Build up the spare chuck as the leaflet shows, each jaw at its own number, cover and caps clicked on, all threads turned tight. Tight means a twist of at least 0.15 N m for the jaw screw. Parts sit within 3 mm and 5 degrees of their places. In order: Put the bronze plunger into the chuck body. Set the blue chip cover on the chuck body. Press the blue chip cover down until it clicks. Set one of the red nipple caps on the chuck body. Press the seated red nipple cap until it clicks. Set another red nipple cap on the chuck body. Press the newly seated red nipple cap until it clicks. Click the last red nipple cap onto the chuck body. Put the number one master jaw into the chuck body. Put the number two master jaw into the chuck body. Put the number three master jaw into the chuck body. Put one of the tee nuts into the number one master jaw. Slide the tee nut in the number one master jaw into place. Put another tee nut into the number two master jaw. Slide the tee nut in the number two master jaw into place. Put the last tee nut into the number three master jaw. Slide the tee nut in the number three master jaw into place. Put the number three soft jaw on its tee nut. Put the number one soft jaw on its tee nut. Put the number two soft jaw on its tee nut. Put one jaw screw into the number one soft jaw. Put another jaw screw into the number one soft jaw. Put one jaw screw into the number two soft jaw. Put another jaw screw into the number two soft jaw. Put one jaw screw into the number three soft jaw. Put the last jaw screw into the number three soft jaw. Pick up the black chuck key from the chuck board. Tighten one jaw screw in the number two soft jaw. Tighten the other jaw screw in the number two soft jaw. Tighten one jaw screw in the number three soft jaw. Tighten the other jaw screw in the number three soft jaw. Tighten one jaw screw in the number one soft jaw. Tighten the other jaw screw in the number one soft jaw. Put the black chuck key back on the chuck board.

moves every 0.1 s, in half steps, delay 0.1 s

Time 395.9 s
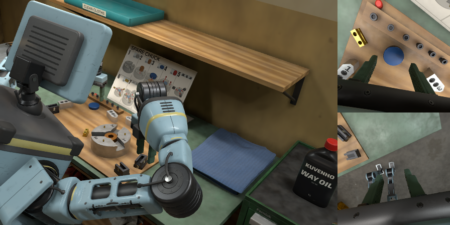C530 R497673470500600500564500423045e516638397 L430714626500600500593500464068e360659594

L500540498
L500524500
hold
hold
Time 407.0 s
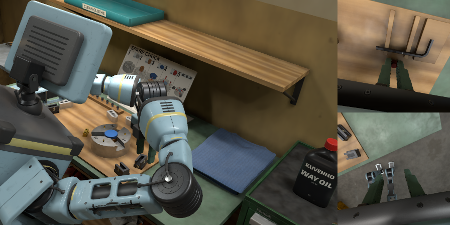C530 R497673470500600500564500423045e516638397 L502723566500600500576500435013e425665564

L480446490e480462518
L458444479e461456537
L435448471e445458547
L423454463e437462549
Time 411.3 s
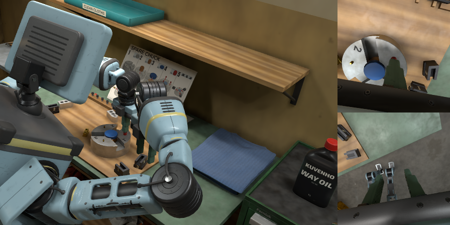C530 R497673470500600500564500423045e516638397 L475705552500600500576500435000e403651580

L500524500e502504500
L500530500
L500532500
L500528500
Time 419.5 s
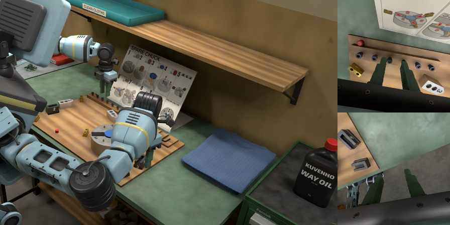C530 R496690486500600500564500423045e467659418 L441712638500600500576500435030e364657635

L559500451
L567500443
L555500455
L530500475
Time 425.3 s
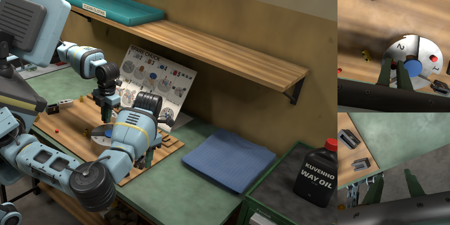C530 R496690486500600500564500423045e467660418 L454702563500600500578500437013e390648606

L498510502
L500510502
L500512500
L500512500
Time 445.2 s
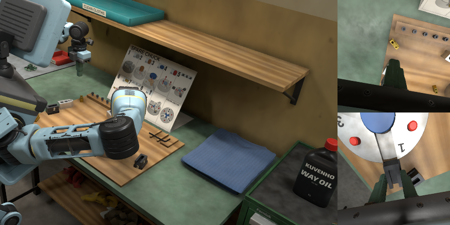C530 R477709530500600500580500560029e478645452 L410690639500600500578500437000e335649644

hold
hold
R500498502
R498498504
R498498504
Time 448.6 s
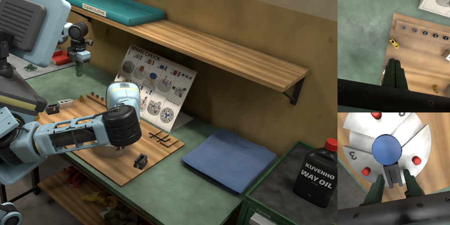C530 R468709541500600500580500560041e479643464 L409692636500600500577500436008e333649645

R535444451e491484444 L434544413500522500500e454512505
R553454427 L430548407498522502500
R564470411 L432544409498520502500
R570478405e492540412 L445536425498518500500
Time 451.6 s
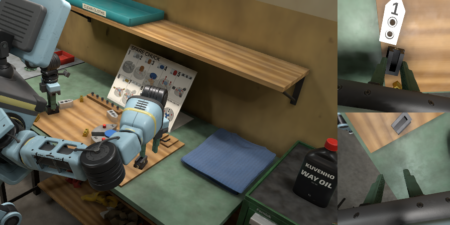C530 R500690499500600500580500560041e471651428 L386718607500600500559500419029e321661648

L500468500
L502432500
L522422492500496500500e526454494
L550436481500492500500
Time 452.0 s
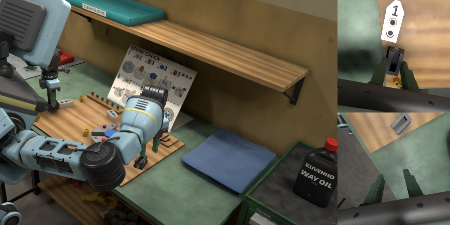C530 R500690499500600500580500560041e472651428 L386711607500600500559500419029e321661648

L580462473500486500500
L601486466500482500500
L611496462500480500500e613484470
L611498460502480500500e611482460
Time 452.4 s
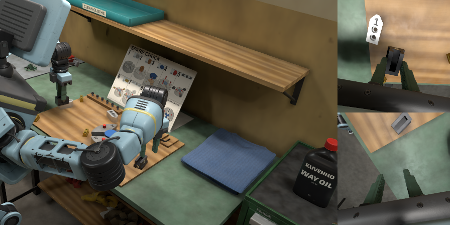C530 R500690499500600500580500560041e472651428 L402702601500600500567500425029e339654645

L611496460502480498500e605488454
L613496460500480498500e599494448
L613498462500478498500e593496442
L613498462500478498500e593496432
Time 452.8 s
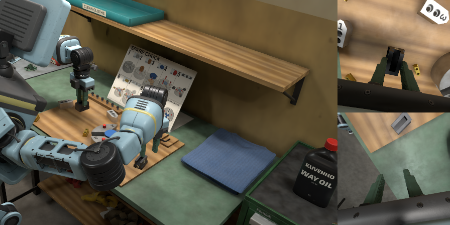C530 R500690499500600500580500560041e472651428 L426702592499600500577500436029e362652635

L613496460500480498500e589498424
L611498460500480498500e588502414
L607498464502480498500e578508411
L599498468502482498500e568508407
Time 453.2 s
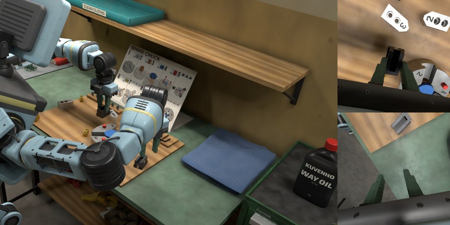C530 R500690499500600500580500560041e472651428 L451702584499600499586500449029e382652618

L587498470500484498500e560506405
L572498477500488498500e548514413
L546498487502492498500
hold
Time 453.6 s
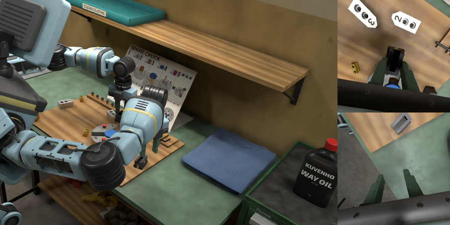C530 R500690499500600500580500560041e472651428 L469702577500600499592500460029e396654598

L502498504
L500498504
hold
hold
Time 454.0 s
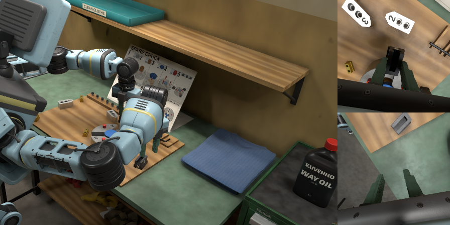C530 R500690499500600500580500560041e471651428 L472702577500600500592500461029e397655595

L498514498
L498530496
L496532494
L496524492
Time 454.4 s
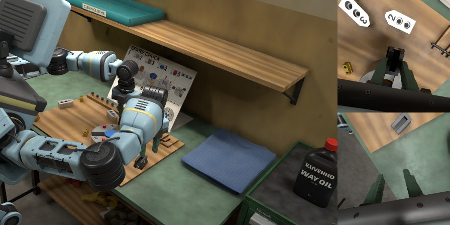C530 R500690499500600500580500560041e472651428 L472705576500600500592500461029e397657595

L496512494
hold
hold
hold
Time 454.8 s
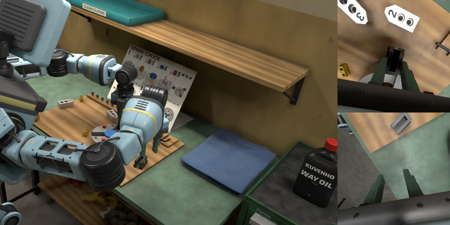C530 R500690499500600500580500560041e472651428 L471709575500600500592500461029e397659596

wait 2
L500498498
L500498496
L498498496
L498498496
L498500498
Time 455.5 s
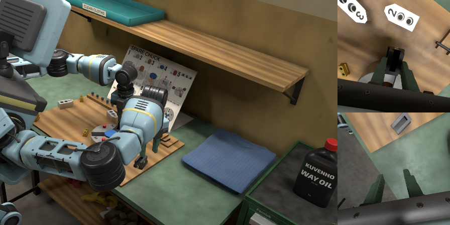C530 R500690499500600500580500560041e472651428 L471709574500600500592500461029e397659596

L498502498498500502500
L500500498
L498500496
L496498494
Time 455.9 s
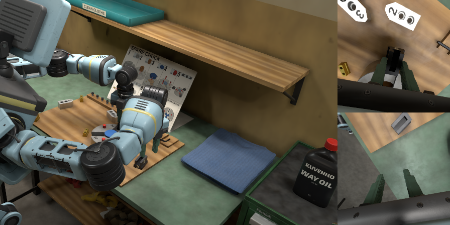C530 R500690499500600500580500560041e472651428 L471709574499600499592500461029e397659596

L496498492
hold
hold
hold
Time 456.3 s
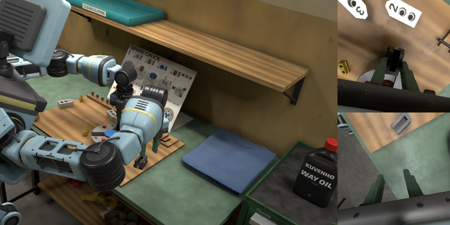C530 R500690499500600500580500560041e472651428 L470709573499600499592500461029e397659596

L494498484
L485498466
L481498458
L483500460
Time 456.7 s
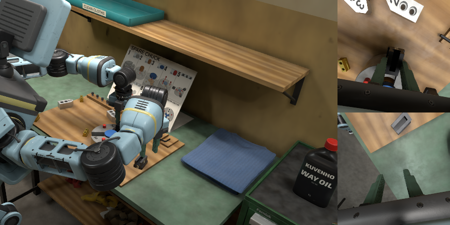C530 R500690499500600500580500560041e472651428 L469709569500600500592500461029e397659597

L487500468e502492496
L490500478500500500500
L494500488
L498500496
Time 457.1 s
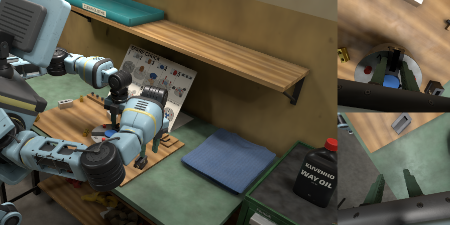C530 R500690499500600500580500560041e472651428 L466709563500600500592500461029e397658596

L500500498
L500502498500500500512
hold
hold
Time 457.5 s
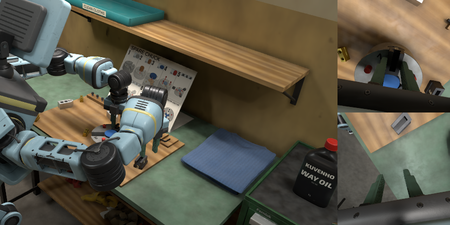C530 R500690499500600500580500560041e472651428 L466709563500600500592500462030e397658597

L500500502
hold
hold
hold
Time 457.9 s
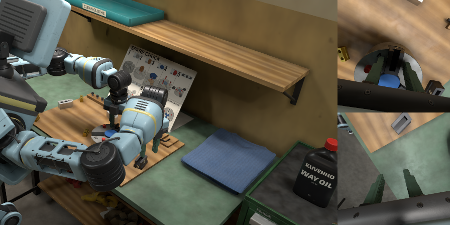C530 R500690499500600500580500560041e472651428 L466709562500600500592500462041e397658597

R498508512500474500504 L500484500
R494516524500446500500 L498468504
R493520534500428500500e510496522 L486454526
R493522538502416500500e510494524 L473448555
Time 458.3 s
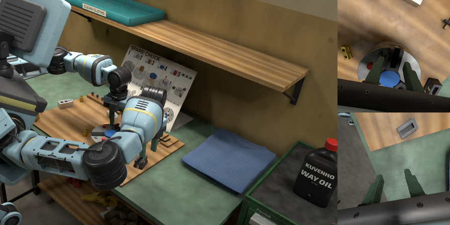C530 R499693502500600500562500579045e472652430 L465705563500600500592500462041e397656596

R491524542500410500500e513498528 L459456581
R489526542500410500500e513500530 L450474597
R491526542500410502500 L444484605
R491526540500408502500 L442484605
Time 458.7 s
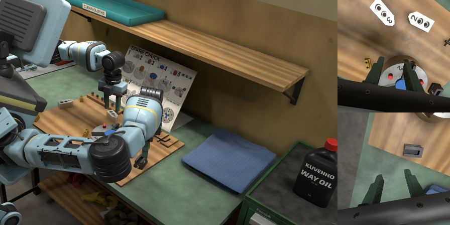C530 R497698511500600500499500600045e475651436 L456697582501600500592500462041e388651611

R491524540502408500500 L446484603e437492567
R491524540502410500500 L446484603500500502500e435490559
R493524540500410500500 L444482605e433494555
R493524538500414500500 L448484599e439502547
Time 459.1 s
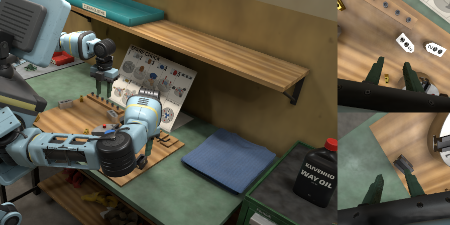C530 R495704520500600500436500576045e478652443 L444693604500600500592500462041e373650627

R493520530500432500500 L457486581e449500535
R494514520500452500500 L471492557e466496521
R498506510502474500500 L487494528e482500510
L496498508e498500502
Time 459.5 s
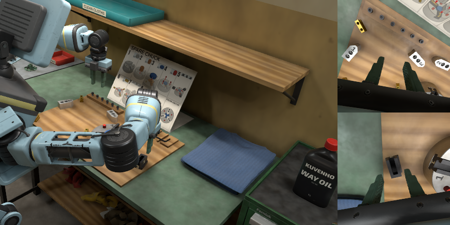C530 R493707526500600500408500540045e480653449 L435691620500600500592500462041e362650635

hold
hold
R500524500
R500550500
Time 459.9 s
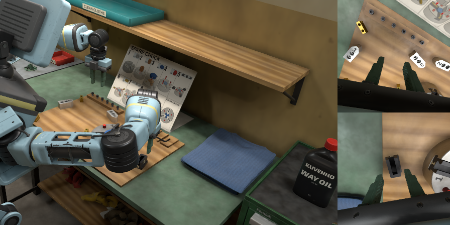C530 R494708526500600500408500539045e480653449 L435690620500600500592500462041e361650635

R500554500
R500542500
R500524500
R500508500
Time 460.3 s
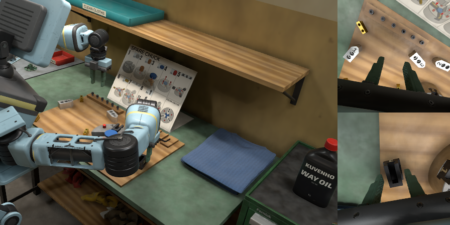C530 R493719526500600500408500539045e481657450 L435690620500600500592500462041e361650635

hold
R500500500500500500460
R500500500500500500460
R500500500500500500460
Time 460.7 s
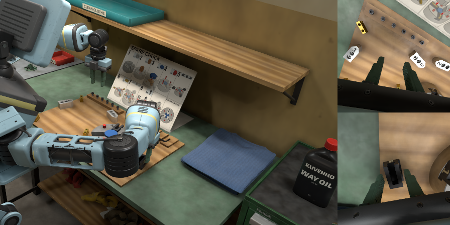C530 R494719526500600500408500539035e481658449 L435690620500600500592500462041e361650635

R500500500500500500471
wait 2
R500490500
R498476502500502500500
R482446508500510500500e496470506
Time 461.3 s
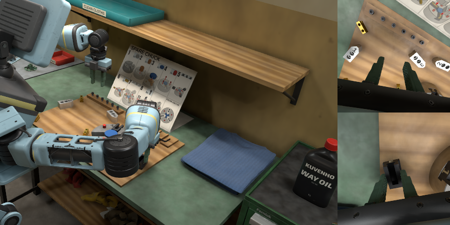C530 R493719526500600500408500539029e481658449 L435690620500600500592500462041e361650635

R458420515500520500500
R436418523500530498500 L498500500
R423432529500538498500
R415452532500544500500
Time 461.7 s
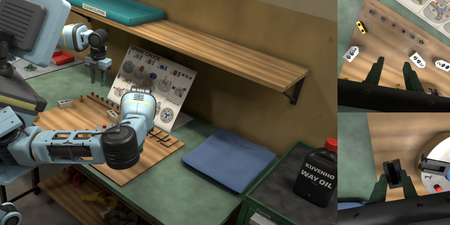C530 R485705529500600500414500551029e480651451 L435690620500600500592500462041e361650635

R409468534500546502500e495464538
R405484536500546500500e495466546
R405490536500548500500e493466552
R405496536500548500500e491466554
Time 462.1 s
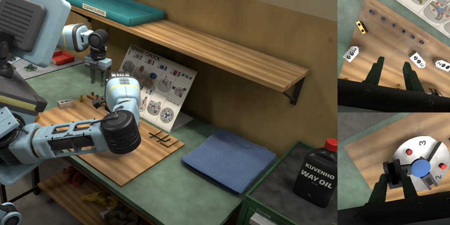C530 R466697536500600500436500577029e479643460 L435691620500600500592500462041e361650635

R405498536500550500500e487466562
R405502536500548500500e483468568
R409502534500546500500e479466566
R426502527500538500500e479472556
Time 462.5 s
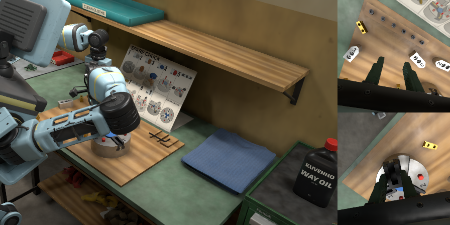C530 R445697544500600500468500595029e476636473 L435691620500600500592500462041e361650635

R448500519502528500500
R474500508502514502500
R494498502
hold
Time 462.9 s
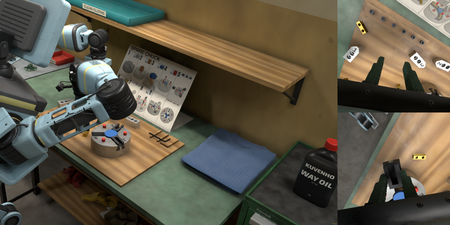C530 R433698548500600500488500599029e472632482 L435690620500600500592500462041e361650635

hold
R500522500
R500548500
R504554500
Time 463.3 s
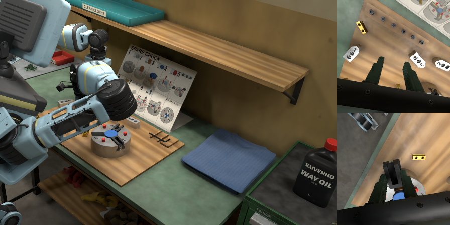C530 R433700548500600500488500599029e473633482 L435690620500600500592500462041e361650635

R506542500
R504524500
R502506500500500498500
hold
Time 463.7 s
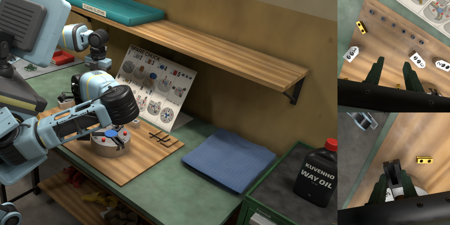C530 R434710548499600500488500599029e475638484 L435691620500600500592500462041e361650635

hold
hold
R502498500
R504498500
R504498500
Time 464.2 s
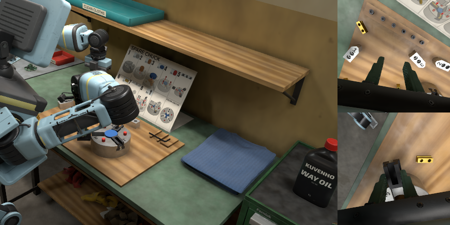C530 R434710548500600500488500599029e475637484 L435690620500600500592500462041e361650635

R504498500
R504502500
hold
R506502500
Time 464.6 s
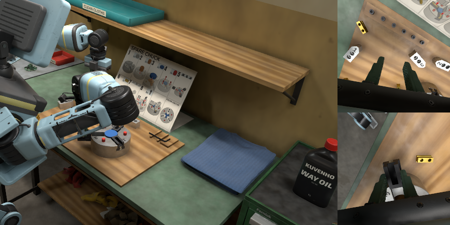C530 R434710548500600500488500599029e475638484 L435690620500600500592500462041e361650635

R506498500
R506498502
R506496502
hold
